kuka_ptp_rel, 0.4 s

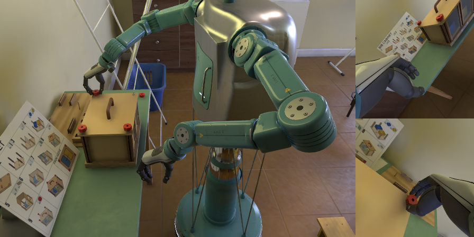R joints 64 49 -77 103 32 -71 75, 539 -261 933, 2 0 -100, 97 -25 2, 24, tips 14 26 124, 24 65 125, 7 65 126. L joints 32 90 -60 132 43 -34 38, 351 320 934, 0 1 -100, -91 42 1, 34, tips 15 -22 124, 24 -71 125, 6 -71 126. Torso joints 369. Base. Camera 420 961 1597, -17 -80 -57, -98 21 -1

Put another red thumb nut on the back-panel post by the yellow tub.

R: PTP_REL {A1 -1.27, A2 -9.74, A3 3.85, A4 -6.31, A5 -2.89, A6 -20.96, A7 20.40}
R: GRIP(10.4)
R: SET_thumb({thumb_x -2.3, thumb_y -13.6, thumb_z 3.2})
R: SET_index({index_x 1.3, index_y 8.3, index_z 1.7})
R: SET_middle({middle_x 0.2, middle_y 8.8, middle_z 2.8})
L: PTP_REL {A1 -0.01, A2 0.05, A3 -0.01, A4 0.17, A5 -0.22, A6 -0.08, A7 0.22}
L: GRIP(33.2)
